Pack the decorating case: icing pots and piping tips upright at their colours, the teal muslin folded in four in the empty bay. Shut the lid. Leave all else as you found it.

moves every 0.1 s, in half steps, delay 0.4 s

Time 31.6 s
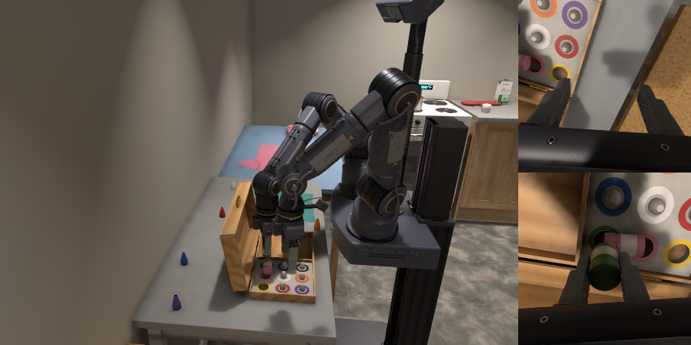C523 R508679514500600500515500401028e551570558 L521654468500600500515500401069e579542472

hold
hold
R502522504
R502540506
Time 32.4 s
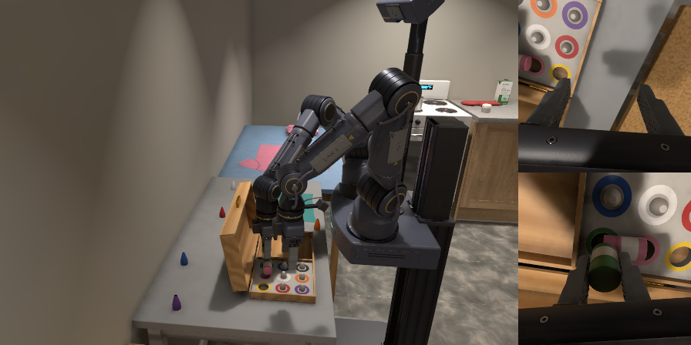C523 R507682513500600499515499401029e550572557 L521654468500600500515500401069e579542472

R504548510
hold
R504548510
hold
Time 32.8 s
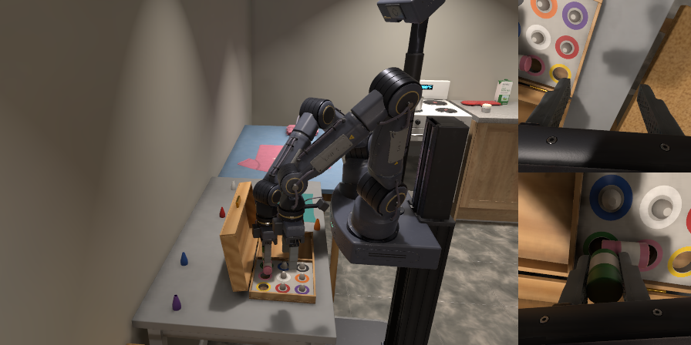C523 R507685513500600497515498401028e548575557 L521654468500600500515500401069e578542472

R504544510
R504526510
R504504510
R504480510
R504456512
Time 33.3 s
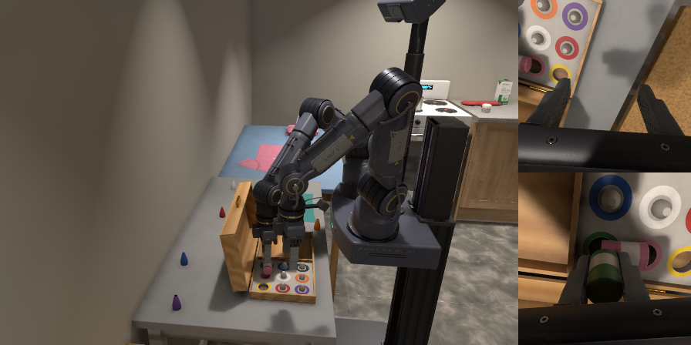C523 R507685513500600497516497401028e548575557 L522654468500600500515500401069e578542472

R509444522500500502500
R517452538
R524470557500500504500
R528488571500500506500
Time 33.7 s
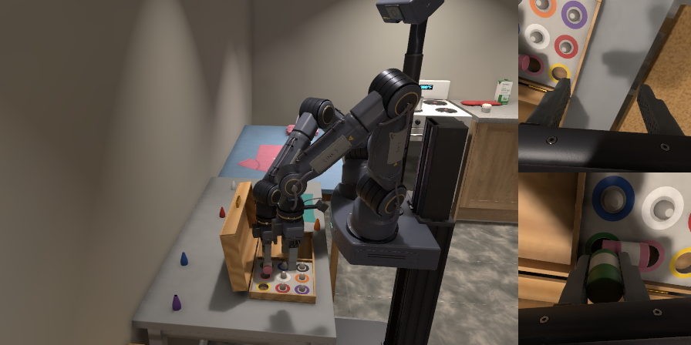C523 R508684514500600499515499401028e549574557 L521654467500600500515500401069e579543472

R530500579498500506500
R528504577498500506500
R524518567
R519534552500500504500
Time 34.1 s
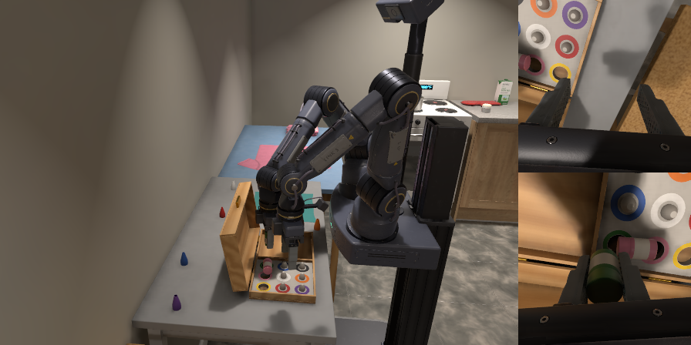C523 R510675521499600500515500401028e553564563 L521654468500600500515500401069e579542472

R513548534
R508552516
R504550506
R502544502
